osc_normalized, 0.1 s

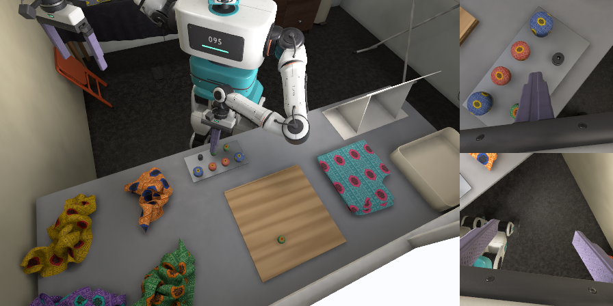R 385 -356 424, 0 0 -100, 0 -100 0, 128. L 337 62 58, 41 -1 -91, -2 -100 0, 0. Base. Camera 858 283 954, -50 -14 -85, -34 94 5

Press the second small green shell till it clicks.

[0.000, 0.000, 0.000, 0.000, 0.000, 0.000, -1.00, 0.000, 0.000, -0.013, 0.000, 0.000, 0.000, 0.99, 0.000, 0.000, 0.000]
